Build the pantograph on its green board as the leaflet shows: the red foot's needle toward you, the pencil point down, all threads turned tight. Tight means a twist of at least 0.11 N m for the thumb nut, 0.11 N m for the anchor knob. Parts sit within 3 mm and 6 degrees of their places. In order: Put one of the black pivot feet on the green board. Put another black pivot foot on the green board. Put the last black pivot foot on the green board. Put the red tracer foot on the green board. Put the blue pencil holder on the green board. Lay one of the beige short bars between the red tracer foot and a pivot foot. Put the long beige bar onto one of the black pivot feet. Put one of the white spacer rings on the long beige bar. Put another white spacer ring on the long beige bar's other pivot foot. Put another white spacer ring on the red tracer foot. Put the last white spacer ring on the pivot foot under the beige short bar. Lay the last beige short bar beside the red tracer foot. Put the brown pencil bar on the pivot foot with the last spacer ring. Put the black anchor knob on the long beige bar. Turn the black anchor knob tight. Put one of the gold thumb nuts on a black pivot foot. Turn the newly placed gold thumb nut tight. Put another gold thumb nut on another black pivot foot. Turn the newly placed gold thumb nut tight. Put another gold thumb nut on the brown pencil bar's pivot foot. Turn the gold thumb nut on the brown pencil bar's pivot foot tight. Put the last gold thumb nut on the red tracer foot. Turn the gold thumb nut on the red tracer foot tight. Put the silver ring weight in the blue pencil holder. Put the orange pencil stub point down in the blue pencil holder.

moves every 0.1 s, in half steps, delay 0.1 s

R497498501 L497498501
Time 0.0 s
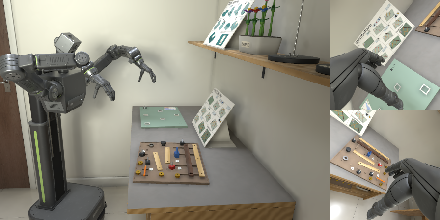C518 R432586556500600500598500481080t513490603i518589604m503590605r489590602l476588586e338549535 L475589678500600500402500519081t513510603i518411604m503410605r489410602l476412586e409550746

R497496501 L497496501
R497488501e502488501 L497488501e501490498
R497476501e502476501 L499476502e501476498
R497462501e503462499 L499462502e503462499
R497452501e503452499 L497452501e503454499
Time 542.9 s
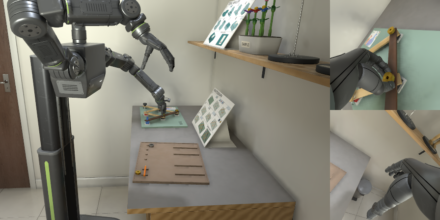C518 R498536475500600500600500490080t513490603i518589604m503590605r489590602l476588586e407499444 L504652701500600500468500405016t513477604i520448605m505447605r492465548l482466543e439559684

L497500498498532499500t501474490i498513495m499513494
L497500498498532499500t500482494i499509497m500509496l500499499
L497498501500532500500t499481494m500510496r499499499
L498498499500532500500t499479492i499511496m501511495
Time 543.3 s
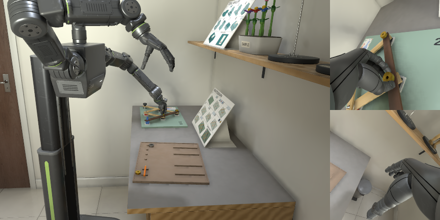C518 R498536475500600500600500490080t513490603i518589604m503590605r489590602l476588586e407499444 L504652701500600500453500412016t514476604i520447605m504448605r492465547l482465543e437558685

L498500499500532500500t499476491i498512495m500512495
L498500499500530500500t499475490i498513495
L498500499500524500500
L498498499500518500500t498475490
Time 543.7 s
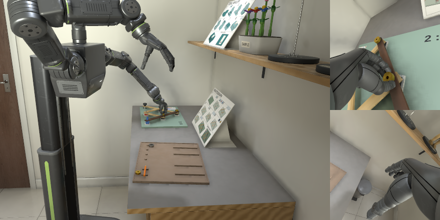C518 R498536475500600500600500490080t513490603i518589604m503590605r489590602l476588586e407499444 L504652701500600500437500423016t515476604i520448605m504448605r491464547l482465542e435556686

L498498499500514500500
L498498499500512500500
L497498501501512498500
L497498501499512497500t496475490m500512494
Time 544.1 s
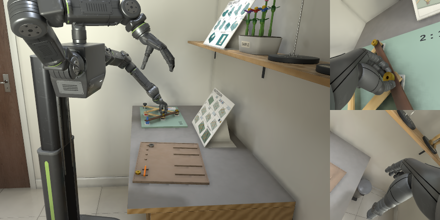C518 R498536475500600500600500490080t513490603i518589604m503590605r489590602l476588586e407499444 L504652701499600500430500428016t515476604i521448605m504448605r491464547l482465542e434556686

L498500499498512499500
L498500499500510500500
L498498499500510500500
L498498499500512500500
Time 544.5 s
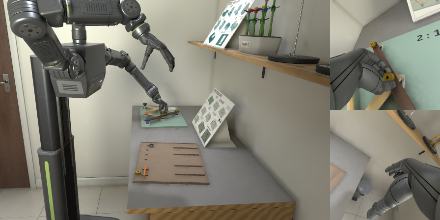C518 R498536475500600500600500490080t513490603i518589604m503590605r489590602l476588586e407499444 L504652701500600500426500433015t515476604i521448605m504448604r491464547l482465542e433555686

L498498499500498500500t494475490
hold
hold
hold
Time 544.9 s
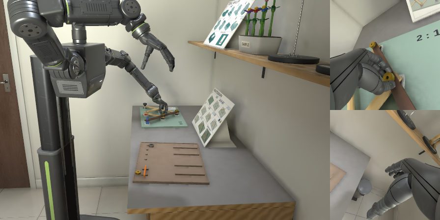C518 R498536475500600500600500490080t513490603i518589604m503590605r489590602l476588586e407499444 L504652701500600500426500432016t514476604i521448605m504448604r491464547l482465542e433555686

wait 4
L498498499500502500500t493475490
L498498499500508500500
L497498501500514500500
L497498501500518500500
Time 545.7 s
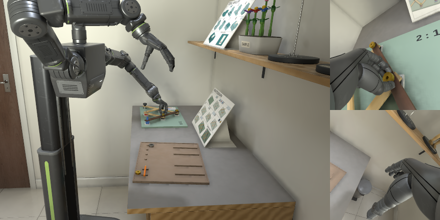C518 R498536475500600500600500490080t513490603i518589604m503590605r489590602l476588586e407499444 L504652701500600500425500434016t511476604i521448605m504448604r491464547l482465542e433555686

L498500499500520500500t502477491
L498498499501520498500
L498498499501522498500t505477492i497513495
L498498499500522500500
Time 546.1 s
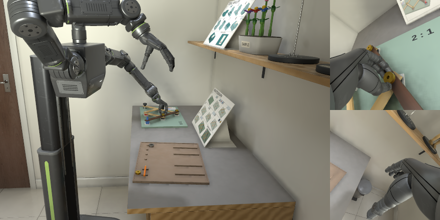C518 R498536475500600500600500490080t513490603i518589604m503590605r489590602l476588586e407499444 L504652701500600500418500443014t507475604i521448605m504450604r491464547l482465542e432554687

L498498499500520500500
hold
Lt504476491i498515494m501509496
L499498497500502500500
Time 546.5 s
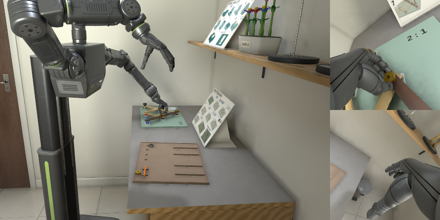C518 R498536475500600500600500490080t513490603i518589604m503590605r489590602l476588586e407499444 L504652701500600500412500452014t509476604i520447605m504451603r491464547l482465542e432554687

hold
Lm499508496
hold
Lt502481494i497511496m499506498
Lt501493498i499504499m500502499
